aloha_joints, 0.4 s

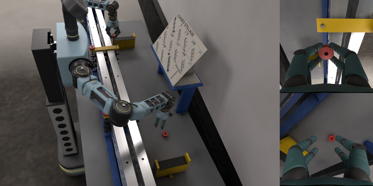R joints 85 64 -101 92 87 -75 -29, 484 -359 162, -1 0 -100, 55 83 -1, 46, tips 18 -31 132, 19 31 131, -19 31 131, -19 -31 131. L joints 62 100 -55 132 98 -92 34, 327 368 304, 0 0 -100, -100 -1 0, 13, tips 19 14 130, 19 -15 130, -19 -15 130, -19 15 130. Torso joints 735. Base. Camera 83 -1061 1265, 23 64 -74, 96 -25 8
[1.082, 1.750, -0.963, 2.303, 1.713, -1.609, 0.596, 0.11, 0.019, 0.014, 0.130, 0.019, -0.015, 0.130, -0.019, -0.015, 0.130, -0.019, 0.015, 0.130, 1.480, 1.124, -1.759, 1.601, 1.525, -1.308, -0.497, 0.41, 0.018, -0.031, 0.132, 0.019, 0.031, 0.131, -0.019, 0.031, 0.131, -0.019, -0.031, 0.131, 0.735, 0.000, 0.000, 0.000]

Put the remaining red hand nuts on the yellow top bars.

[1.082, 1.751, -0.963, 2.303, 1.714, -1.609, 0.595, 0.00, 0.019, 0.009, 0.129, 0.021, -0.003, 0.125, -0.017, -0.005, 0.127, -0.017, 0.002, 0.125, 1.331, 0.897, -1.765, 1.244, 1.550, -1.159, -1.106, 0.42, 0.018, -0.031, 0.132, 0.019, 0.032, 0.132, -0.019, 0.032, 0.131, -0.019, -0.031, 0.131, 0.735, 0.000, 0.000, 0.000]
